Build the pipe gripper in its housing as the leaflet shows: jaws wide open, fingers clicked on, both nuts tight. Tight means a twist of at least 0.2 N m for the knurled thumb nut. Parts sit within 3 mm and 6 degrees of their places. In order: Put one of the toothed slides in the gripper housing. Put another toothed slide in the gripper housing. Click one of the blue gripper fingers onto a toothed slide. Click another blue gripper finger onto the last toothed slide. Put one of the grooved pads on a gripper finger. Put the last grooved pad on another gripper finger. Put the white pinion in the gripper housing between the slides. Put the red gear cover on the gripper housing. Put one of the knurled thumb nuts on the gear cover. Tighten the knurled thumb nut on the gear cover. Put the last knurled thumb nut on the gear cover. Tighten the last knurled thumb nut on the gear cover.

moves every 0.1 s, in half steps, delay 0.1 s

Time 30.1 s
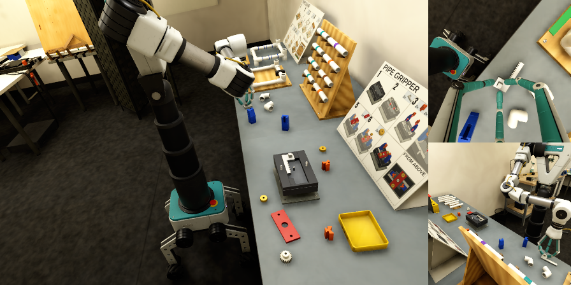C537 R507678559500600500598500519027t500480700i517510700m483510699e498602468

R499510502
hold
hold
Rt500504500i497499500m502499500
Rt500506500i496498500m504498500
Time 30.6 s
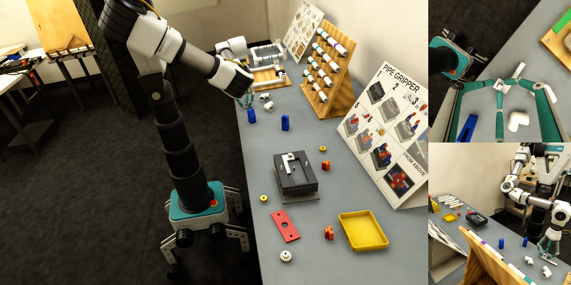C537 R507679559500600500598500519027t500480700i517510700m483510699e498603468

Rt500506499i496498500
Rt500506500i496497500m504498500
Rt500505500i496497500m504498500
Rt500505500i496497500m503498500
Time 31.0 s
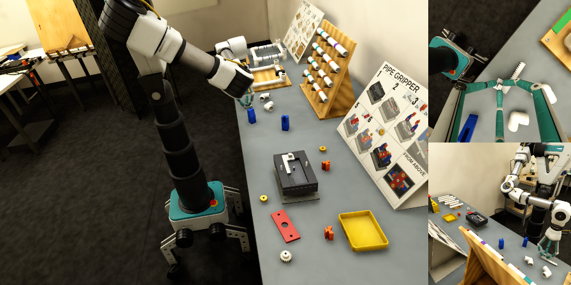C537 R507679559500600500598500519013t500489700i511506700m488507699e498603468

Rt500506500i495498500m499500500
Rt500504498i495498498m504497498
Rt500506497i490495496m510495496
Rt500501498i494497497m509496497
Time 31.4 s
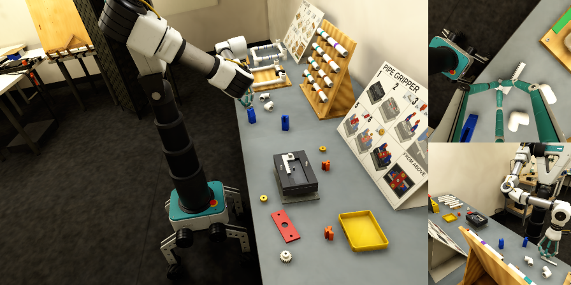C537 R507679559500600500598500519008t500493699i509505699m488506699e498603468

hold
Ri494499498m508498498
Rt500502500
hold
Ri493499498
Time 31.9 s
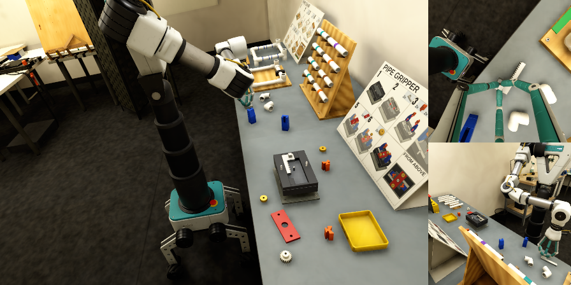C537 R507679559500600500598500519008t500492699i510505699m489506699e498603468

Ri492499497
Rt500502499m509498497
R499492502
R499478502m509497497
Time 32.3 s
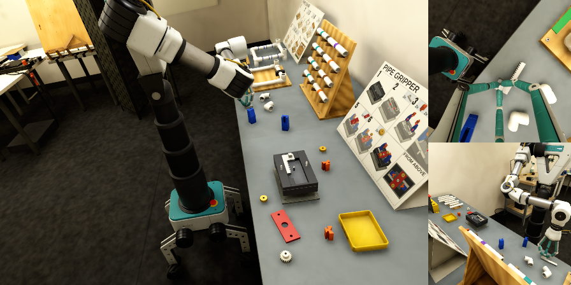C537 R507679559500600500598500519008t500493699i510505699m489506699e498603468

R497454501i491498497e516484496
R498424499m510497497e525474494
R500404484
R505398461i490498497
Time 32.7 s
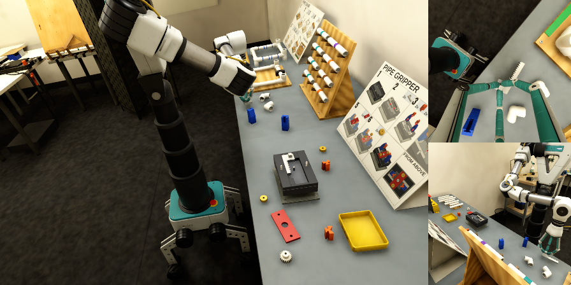C537 R507668559500600500598500519008t500493698i510505699m489506699e501599467

R511412432500502500500t500502499
R516438407
R519464386500504500500
R522482373497504501500t500502500i489498496e505494379
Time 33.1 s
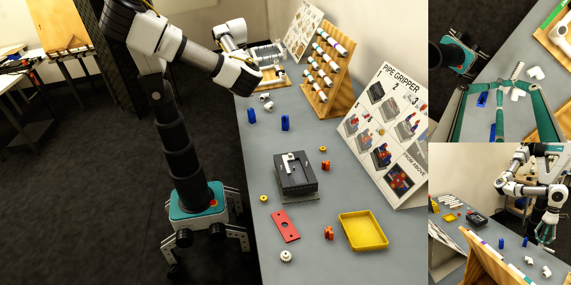C537 R509657545500600501598499518008t500493698i510505699m489506699e505598454

R523490364497504501500e498490371
R524494363497504501500e491486367
R522494362499506502500t500501500m510498497e483484364
R522496362e476478365
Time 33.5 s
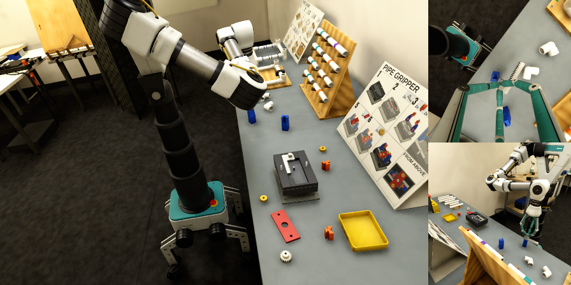C537 R514656521500600500599500515008t500493699i509505699m489506699e503596431

R522494362498506499500e471472366
R524494363
R522494362498506499500i490499497
R524494363
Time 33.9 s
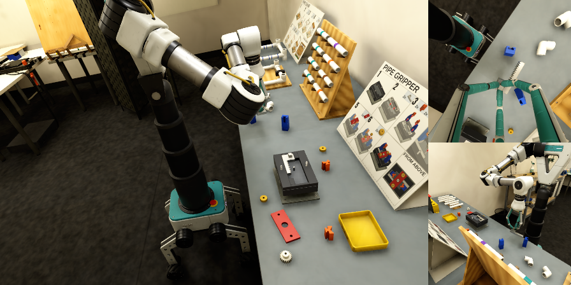C537 R518655498501600500599499512008t500493699i510505699m489507699e498591409

R522496362499506502500
R524494363
R522494362497504501500
R525492361498504499500
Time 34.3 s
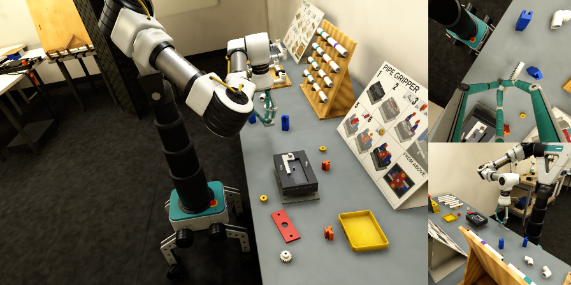C537 R523655471500600500600500509008t500493699i510505699m489507699e488583389

R522494362498506499500e432432403
R523494360
R524494363500506500500i490498496
R525494361
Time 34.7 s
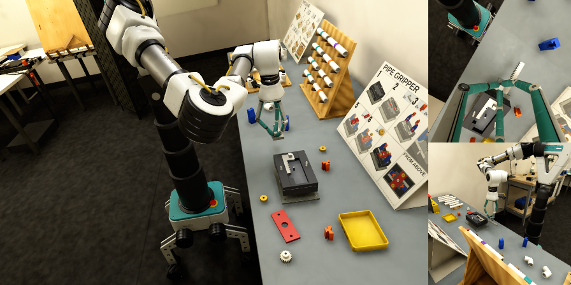C537 R527654450500600500600500507008t500493699i510505699m489507699e477572374

R525494361500506500500
R523492360
R523492364498504499500
R522492369498504499500
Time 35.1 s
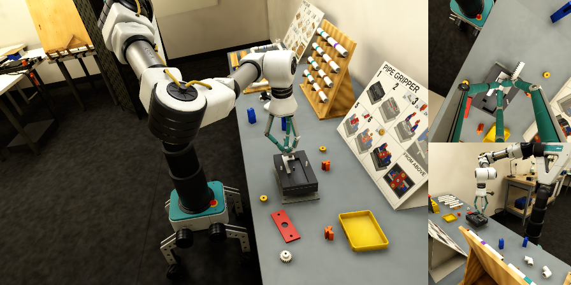C537 R531653426500600500600500504008t500493699i510505699m489507699e466562365

R519496383498504499500
R515504404498504499500
R510514433
R505522464
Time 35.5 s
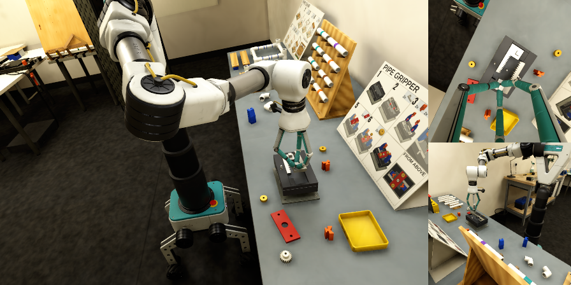C537 R534655408500600500600500502008t500493699i510505699m489507699e460556361

R502522485
R499516497
hold
hold
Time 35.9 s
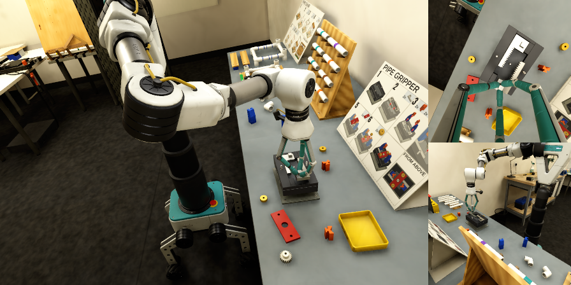C537 R535658406500600500600500502008t500493699i510505699m489507699e460557361

hold
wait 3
R496498502501502498500
R495500501502504497500
R490502501502508492500
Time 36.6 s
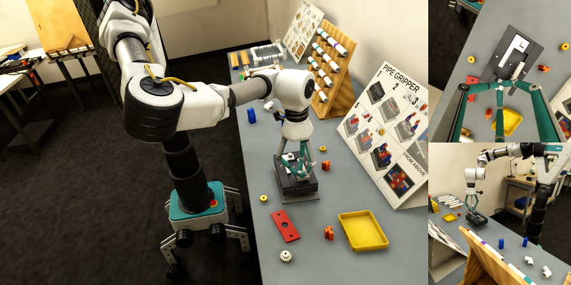C537 R534658406501600500600499500008t500493699i510505699m489507699e459557361

R489502503503508488500
R489504503502506489500
R492504502501504494500
R496508502
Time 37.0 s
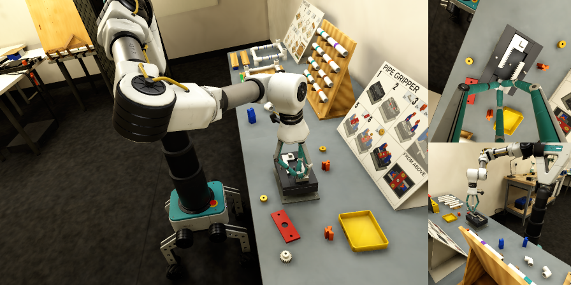C537 R533659406506600501600494497008t500493699i510505699m489507699e456555360

R498510503501502498500
R498510503
R498508503
R499504502
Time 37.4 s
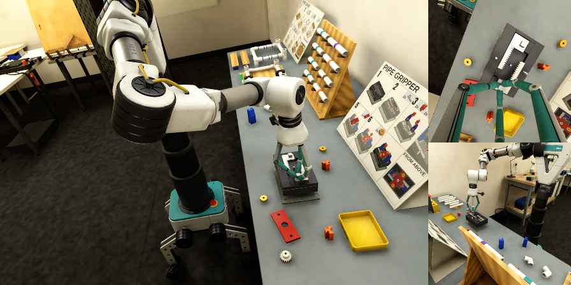C537 R534661407507600501600493496008t500493699i510505699m489507699e456556360

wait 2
R496498502
hold
Rm510497496
hold
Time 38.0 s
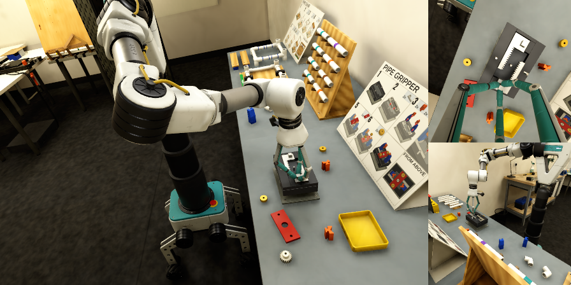C537 R534662407507600501600493496008t500493699i510505699m489507699e456556360

Ri490499497
R497498501
R497504501499500497500
R497508501
